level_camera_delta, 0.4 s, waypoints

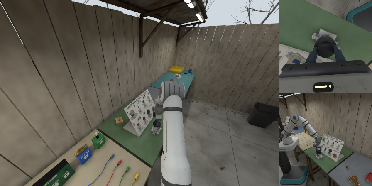R 165 690 642, 0 100 0, -11 0 -99, 49. Base. Camera 795, 0 51 86, 100 0 0

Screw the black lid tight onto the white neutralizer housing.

R498500501501603500492
